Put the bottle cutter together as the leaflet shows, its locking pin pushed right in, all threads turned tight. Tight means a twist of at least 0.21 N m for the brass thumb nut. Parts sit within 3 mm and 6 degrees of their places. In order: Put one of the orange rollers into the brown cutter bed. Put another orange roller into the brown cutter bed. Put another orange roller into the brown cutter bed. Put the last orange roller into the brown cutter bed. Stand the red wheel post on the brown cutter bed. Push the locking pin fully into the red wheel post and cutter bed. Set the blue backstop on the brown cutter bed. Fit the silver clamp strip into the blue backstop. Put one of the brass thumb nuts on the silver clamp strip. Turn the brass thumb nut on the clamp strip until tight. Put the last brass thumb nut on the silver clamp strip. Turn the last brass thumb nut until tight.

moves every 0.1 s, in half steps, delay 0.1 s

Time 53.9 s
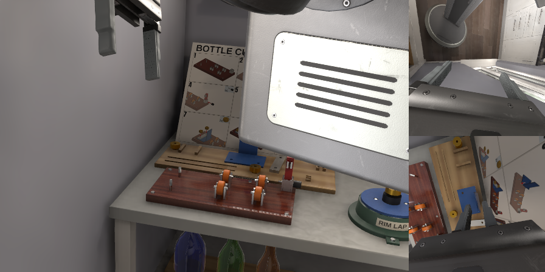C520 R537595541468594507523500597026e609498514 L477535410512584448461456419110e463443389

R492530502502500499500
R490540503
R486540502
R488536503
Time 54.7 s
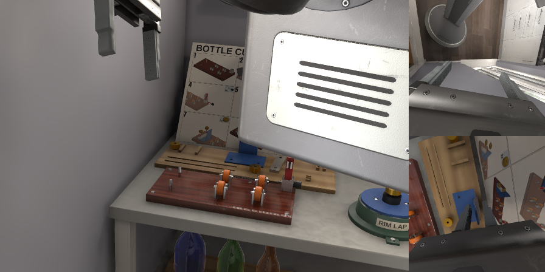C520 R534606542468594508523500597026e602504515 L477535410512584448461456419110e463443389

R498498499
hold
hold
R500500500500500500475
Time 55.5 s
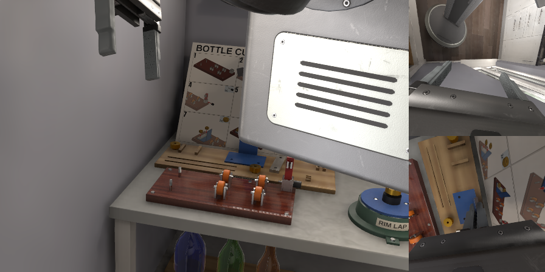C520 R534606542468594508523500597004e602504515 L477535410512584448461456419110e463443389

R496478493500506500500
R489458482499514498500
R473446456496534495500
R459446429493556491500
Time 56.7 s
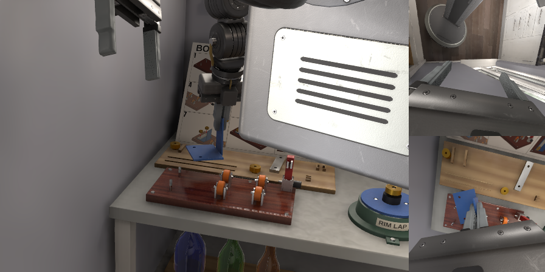C520 R510590503499596528600499508004e556497511 L477535410512584448461456419110e463443389

R452516418511560501500e354476434
R465526441507538502500e399490444
R482530468502520501500e441500463
R496526487e469502478
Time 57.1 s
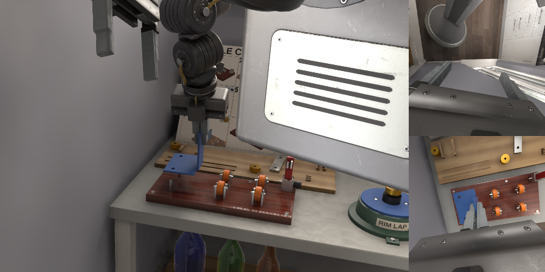C520 R502594490508594533597499477004e533495500 L477535409512585448461456419110e463443389

R502516499e490498493
R501506502e497502497
hold
hold
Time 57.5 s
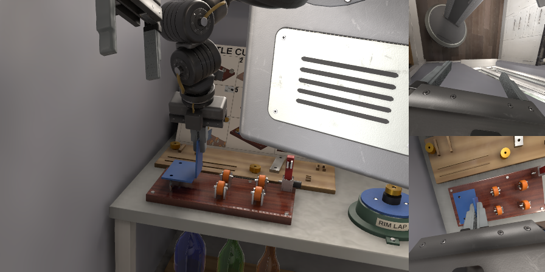C520 R503597490508594532597500476004e532495499 L477535410512584448461456419110e463443389

hold
hold
R501500498
R501504498
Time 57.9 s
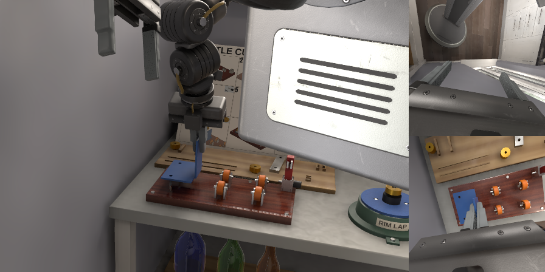C520 R503597490508594532597500477004e532495499 L477535410512584448461456419110e463443389

R499508498
R499510498
R499510498
R500512500
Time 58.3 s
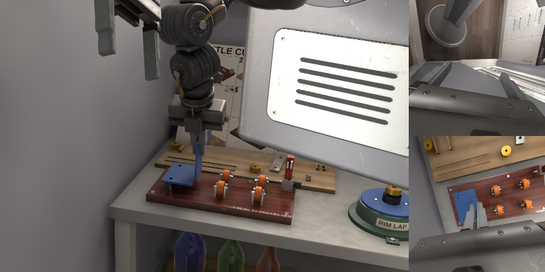C520 R502598489508594532597500477004e532496499 L477535410512584448461456419110e463443389

R500512500
R500510500
R499510498
R499512498
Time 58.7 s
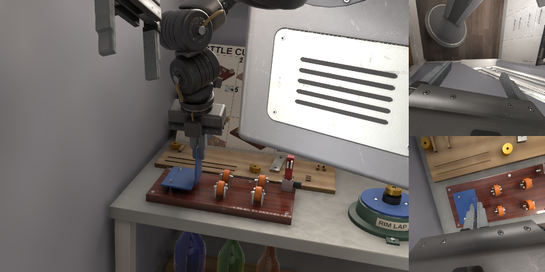C520 R502601490508594532597500477004e532498499 L477535410512584448461456419110e463443389

R499512498
R500510500
R500510500
R500508500
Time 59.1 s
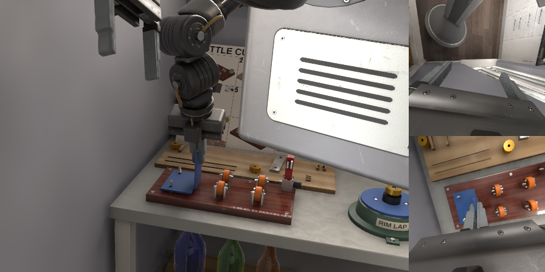C520 R502603490508594532597500477004e532500498 L477535410512584448461456419110e463443389

hold
hold
R499500498
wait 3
R500500500499500498535
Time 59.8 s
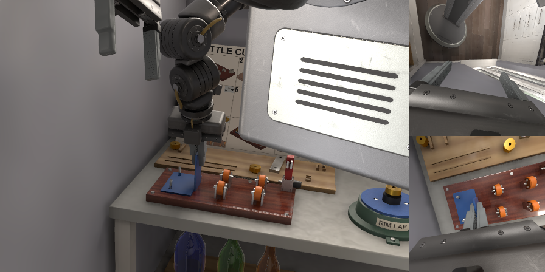C520 R502604489508594532597500476004e532501498 L477535410512584448461456419110e463443389

hold
hold
hold
hold
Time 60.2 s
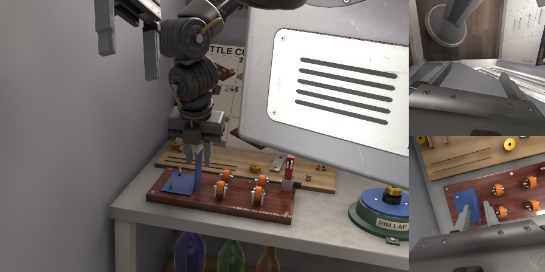C520 R502604489509594532597499477039e531501498 L477535410512584448461456419110e463443389

hold
R501488496
R497466488e491472496
R502446493e492440500
R518436513e512432513
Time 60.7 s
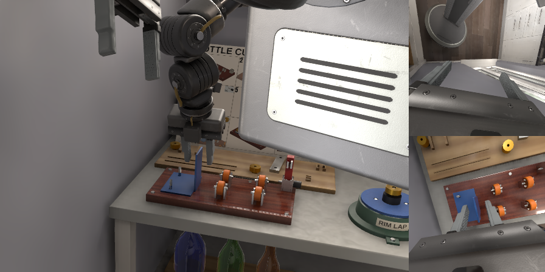C520 R502602489509594532597499477039e531499498 L477535410512584448461456419110e463443389

R541446542500504500500e547444534 Le500500500
R568472570500506500500e579468550
R588498583498506501500e602492558
R599516584498508501500e614510557
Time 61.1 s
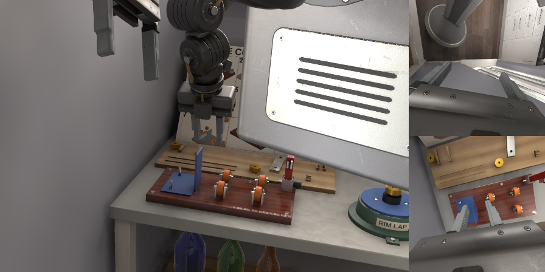C520 R512591498509594532597499474039e544488507 L477535409512585448461456419110e463442389

R603530575498508501500
R603536562500508500500
R602544550501506502500e610534527
R599550540501506502500e618552520
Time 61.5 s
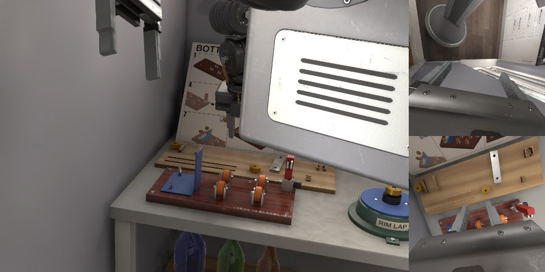C520 R532598512511595530595499469039e567493515 L477535410512584448461456419110e463443389

R588552533e605556510
R574550525500504500500e586552502
R544540516
R521530509
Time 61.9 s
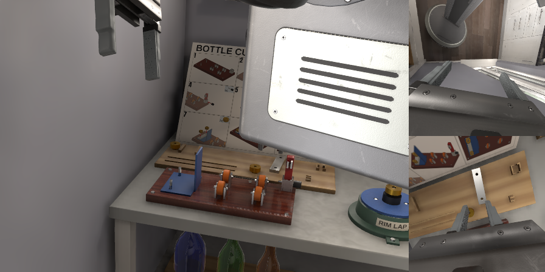C520 R549608519511595530594500466039e584503516 L477535410512584448461456419110e463443389

R505518505
R498508501
hold
hold
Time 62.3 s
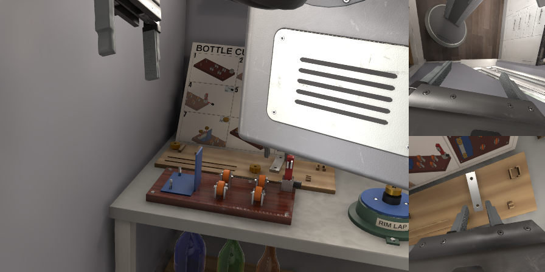C520 R550611520511595530594500466039e585504516 L477535410512584448461456419110e463443389

hold
R501516504
R502532508
R505538509
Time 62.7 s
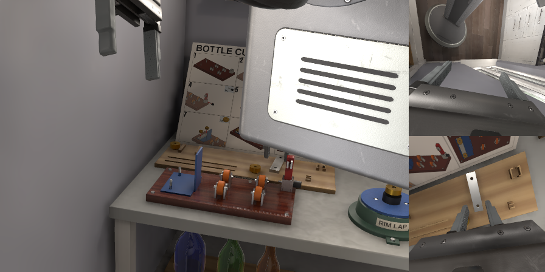C520 R551613520511595530594500466039e585506515 L477535410512584448461456419110e463443389

R503532512
R504520507
hold
hold
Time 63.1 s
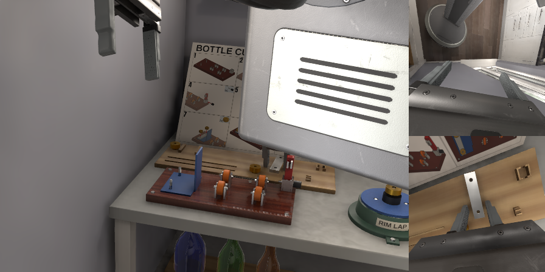C520 R551619522511595530594500466039e584509515 L477535410512584448461456419110e463443389

R499498498
hold
hold
R500500500500500500473
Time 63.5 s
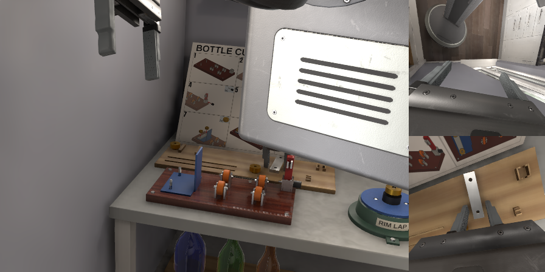C520 R551619522511595530594500466039e585508515 L477535410512584448461456419110e463443389

hold
hold
hold
R498496501
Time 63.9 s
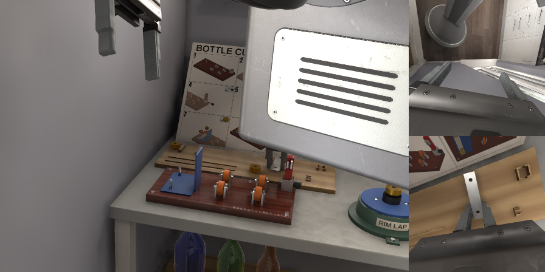C520 R551619522511595530594500466023e585508515 L477535410512584448461456419110e463443389

R490478503
R476458503500498500500
R441446504
R409446503500496500500
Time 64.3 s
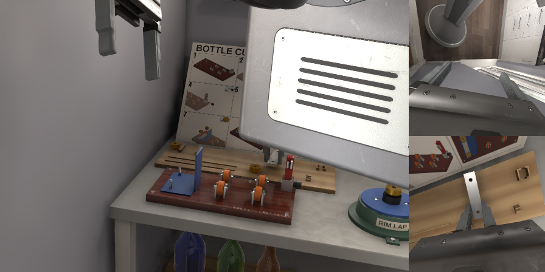C520 R546612523510595530594500467023e582505516 L477535410512584448461456419110e463443389

R387450497e404476492
R380456487501496498500
R382462471502494499500 L498500499
R384468458500494500500
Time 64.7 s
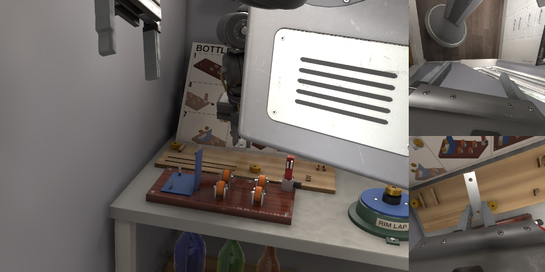C520 R523603520510595531595500470023e562501513 L477535410512584448461456419110e463443389

R393476445500494500500
R395482432e394494456
R404490417500496500500e389486446
R412498409500494500500e396488442
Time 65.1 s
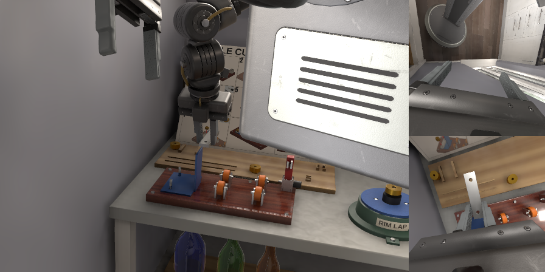C520 R502599507509595531596500473023e541500504 L477535410512584448461456419110e463442389

R428512402500494500500
R441522404e422518439
R464536425501498502500e437518445
R480542452e457520458
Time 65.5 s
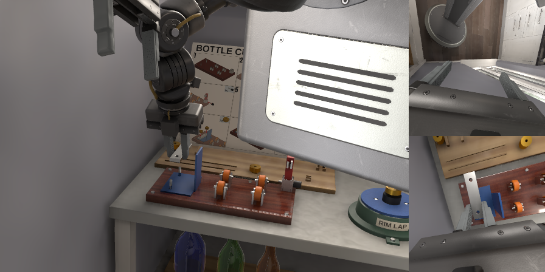C520 R489604489508595531597500476023e524502492 L477535410512584448461456419110e463442389

R494538479
R498526494
R502514499
hold
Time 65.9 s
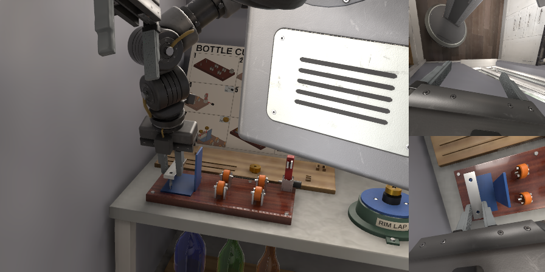C520 R488610486508595531597500476023e522506489 L477535410512584448461456419110e463442389

hold
R500498500
hold
hold
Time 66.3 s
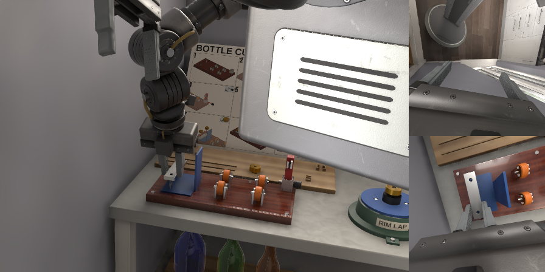C520 R488610486507595531597500476023e522506489 L477535410512584448461456419110e463442389

R500502500
R500506500
R499510498
R499510498
R500512500
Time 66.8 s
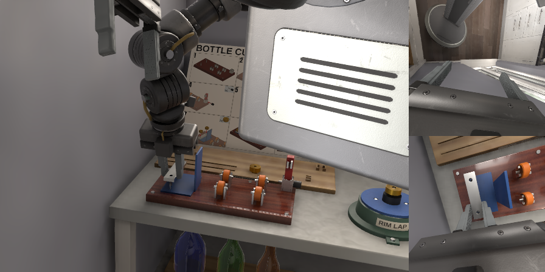C520 R488611486507595531597500476023e522507489 L477535410512584448461456419110e463442389

R500512500
R502512499
R502512499
R500512500
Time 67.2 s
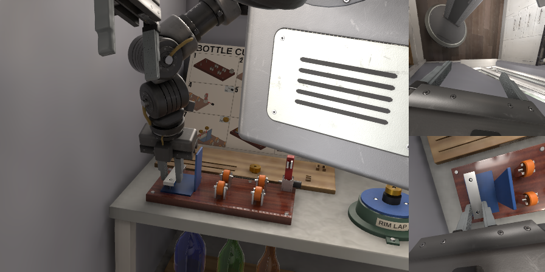C520 R488614486508595531597500476023e522509488 L477535410512584448461456419110e463442389

R499510498
R499510498
R500510500
hold
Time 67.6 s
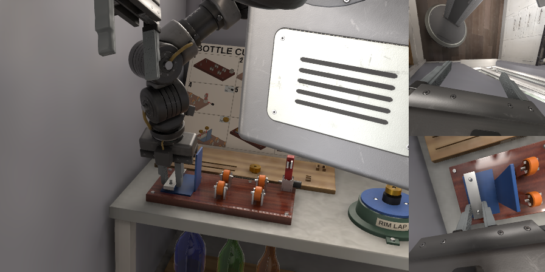C520 R488616486507595531597500476023e522510488 L477535410512584448461456419110e463442389

hold
hold
R499500498499498498517
hold
R499500498500500500500
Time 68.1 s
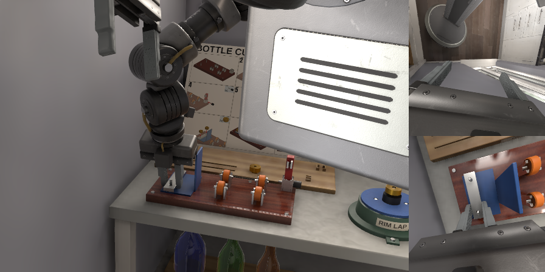C520 R488616486508595531597499477023e522511487 L477535410512584448461456419110e463442389

R500500500
hold
hold
R499488496
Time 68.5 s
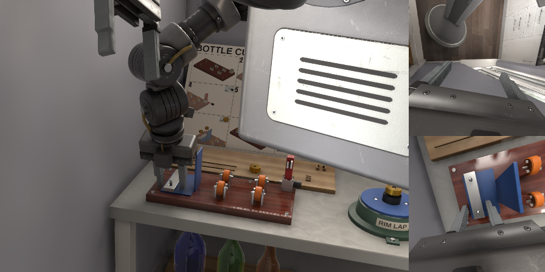C520 R488617486508595531597500476040e522511487 L477535410512584448461456419110e463442389

R497466490
R498440494497492497500
R504416513492476494500
R514408542487460491500
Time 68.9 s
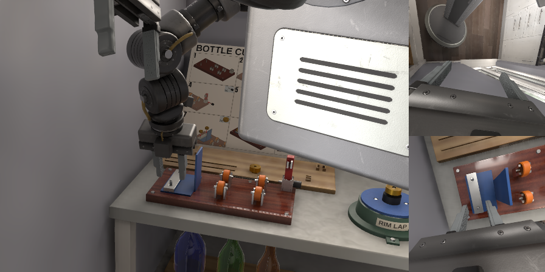C520 R488606486507595530599498483040e523503491 L477535410512584448461456419110e463442389

R531418570485450490500e564416563
R550442588482442488500
R566464591480438489500
R581484585480434489500e617484568
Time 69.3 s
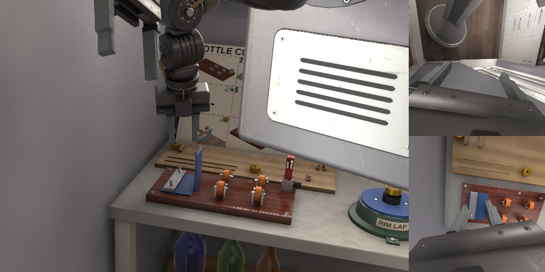C520 R497593502505598520597491523040e539489504 L477535410512584448461456419110e463443389

R592502574481432491500e623502560
R602518558482432495500e628518549 Le500502500
R608532544480432497500e626520539 Le498502501
R610544527483438499500e618528527
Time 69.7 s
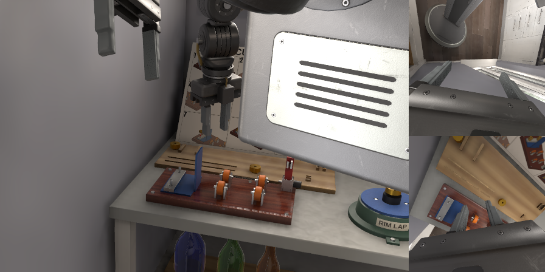C520 R514595513502599510579492561040e558490512 L477535410512584448461456419110e463443389

R606552513485446500500e609538517
R590552501490456501500
R565548496494470502500
R540540495496482501500
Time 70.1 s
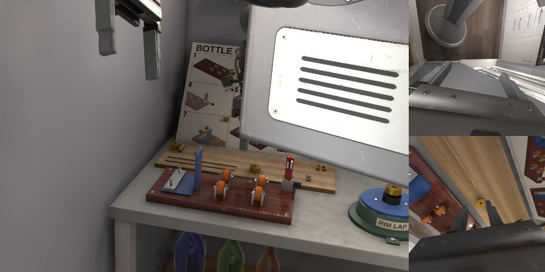C520 R535606516500600501552499586040e582497517 L477535410512584448461456419110e462443389

R519530494
R503520497500498500500
hold
R498502501
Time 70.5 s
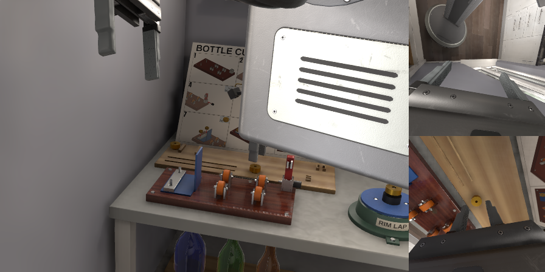C520 R537611515500600500548500588040e583500516 L477535410512584448461456419110e462443389

hold
hold
R500518500
R500536500
R500544500
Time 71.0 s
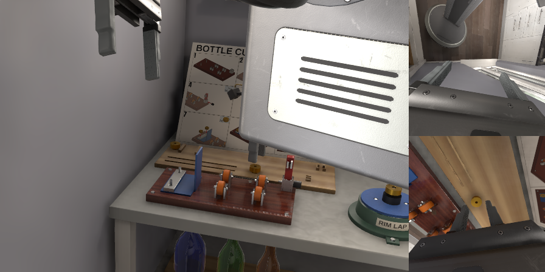C520 R537613515500600501549500587040e582502516 L477535410512584448461456419110e462443389

R498536501
R499522498
R501506498500500500500
hold
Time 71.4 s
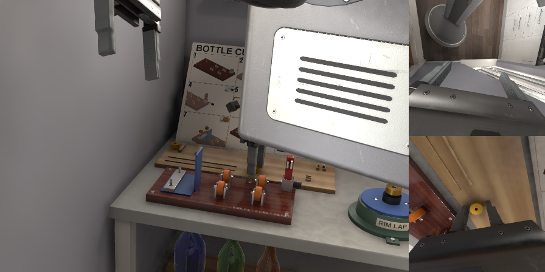C520 R537619515500600500549500587040e580505515 L477535410512584448461456419110e462443389

R500498500
hold
R500500500500500500475
hold
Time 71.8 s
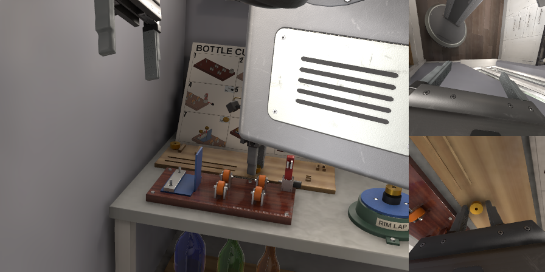C520 R537619515500600500548500587040e580505515 L477535410512584448461456419110e462443389

hold
hold
R495488497500494500500
R484468494500484500500e501488502
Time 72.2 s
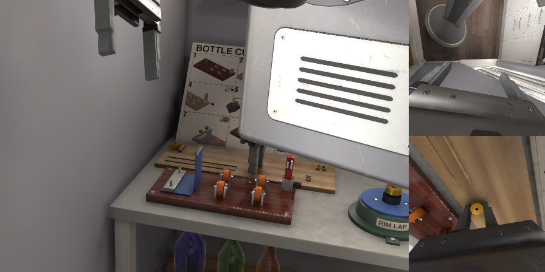C520 R537619515500600500548500588027e581505515 L477535410512584448461456419110e462443389

R463456488500462500500e486482502
R441458482500432500500
R426468475500408500500
R424478474499400498500
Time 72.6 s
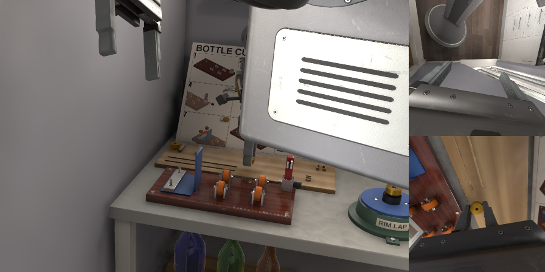C520 R529611512499600500516500599027e574501515 L477535410512584448461456419110e462443389

R429484477499398498500e434490488
R434484479500398500500e438494487
R436486479501398502500
R437488476500400500500
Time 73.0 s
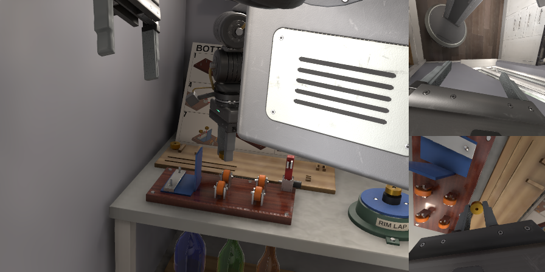C520 R516608508500600500455500589027e563500513 L477535410512584448461456419110e462443389

R431488476500400500500e438494478
R424490474500398500500e432500474
R424498474500408500500e429498468
R429506477500426500500
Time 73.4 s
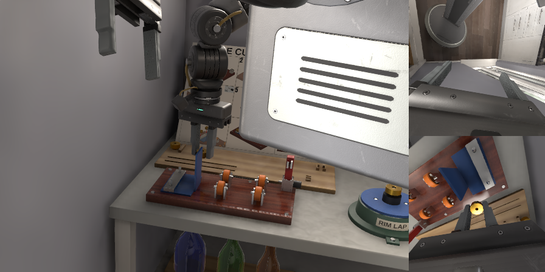C520 R500606503500600500405500531027e546498507 L477535410512584448461456419110e462443389

R447514482500452500500
R474520491500478500500
R497518497
R502510501
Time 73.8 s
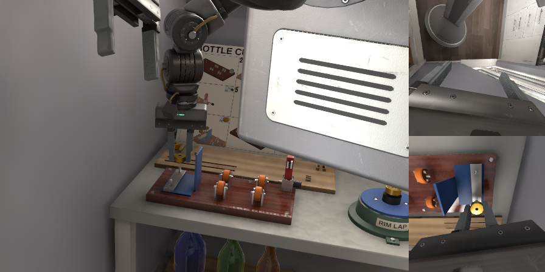C520 R491609500500600500400500502027e538500503 L477535410512584448461456419110e462443389

hold
hold
hold
hold
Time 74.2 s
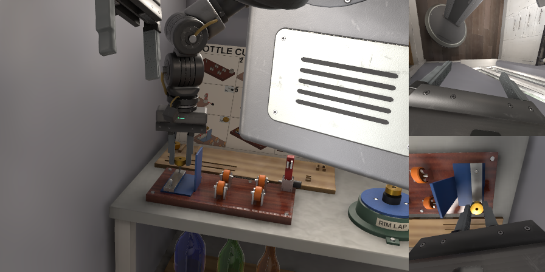C520 R492610500500600500400500502027e539500503 L477535410512584448461456419110e462443389

hold
hold
R502502499
R500506500
